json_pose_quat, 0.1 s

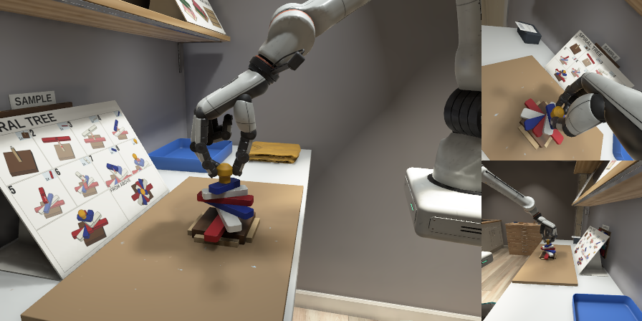R 568 324 161, -1 -1 -100, 91 42 -1, 23, tips 26 42 178, 31 90 179, 6 82 177, -14 59 87, -31 57 79. Base. Camera 310 901 354, 35 -90 -28, -93 -36 0
{"arm": {"position": [0.568, 0.324, 0.161], "rotation": [0.001, -0.538, -0.843, 0.004], "gripper": 0.023, "thumb": [0.026, 0.042, 0.178], "index": [0.031, 0.090, 0.179], "middle": [0.006, 0.082, 0.177], "ring": [-0.014, 0.059, 0.087], "little": [-0.031, 0.057, 0.079]}, "base": [0.000, 0.000, 0.000]}

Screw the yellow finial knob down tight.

{"arm": {"position": [0.568, 0.324, 0.160], "gripper": 0.007, "thumb": [0.030, 0.051, 0.175], "index": [0.027, 0.086, 0.177], "middle": [0.004, 0.077, 0.175], "little": [-0.030, 0.057, 0.079]}}
